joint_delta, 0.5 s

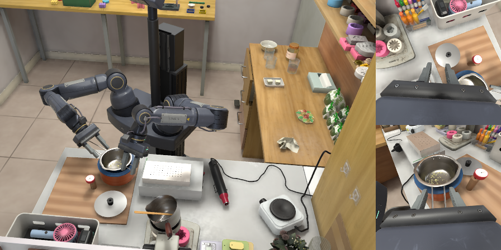R joints 35 82 88 102 113 -53 -28, 462 65 98, 1 83 -55, 100 -2 0, 55. L joints 58 48 98 97 -83 82 -138, 536 291 186, 50 3 -87, 6 -100 0, 34. Torso joints 361. Base. Camera 1174 931 1165, -66 -39 -65, -54 84 3

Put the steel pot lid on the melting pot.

R503495506501507494499499 B500500500
